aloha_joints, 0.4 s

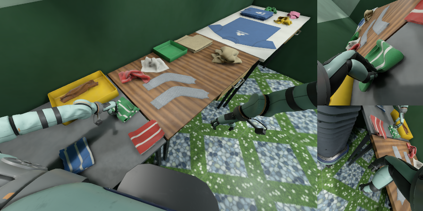R joints 111 52 -144 105 -23 20 88, 423 -209 854, 0 -24 -97, 2 97 -24, 53, tips 13 7 104, 18 72 106, 3 72 105. L joints 8 79 -35 109 55 -20 25, 417 369 805, 14 -6 -99, -90 40 -15, 0, tips 13 -25 104, 17 -36 103, 4 -35 104. Torso joints 265. Base. Head 14 49. Camera 121 20 1382, 56 16 -81, 25 -97 -2
[0.132, 1.383, -0.619, 1.898, 0.967, -0.354, 0.438, 0.00, 0.013, -0.025, 0.104, 0.017, -0.036, 0.103, 0.004, -0.035, 0.104, 1.944, 0.907, -2.512, 1.836, -0.406, 0.342, 1.538, 0.66, 0.013, 0.007, 0.104, 0.018, 0.072, 0.106, 0.003, 0.072, 0.105, 0.265, 0.000, 0.000, 0.000, 0.250, 0.848]

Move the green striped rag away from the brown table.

[0.147, 1.428, -0.604, 1.938, 1.001, -0.380, 0.466, 0.00, 0.017, -0.057, 0.089, 0.014, -0.017, 0.091, 0.005, -0.026, 0.098, 1.943, 0.907, -2.511, 1.835, -0.406, 0.342, 1.538, 0.66, 0.013, 0.006, 0.104, 0.018, 0.072, 0.105, 0.003, 0.072, 0.105, 0.265, 0.000, 0.000, 0.000, 0.248, 0.848]
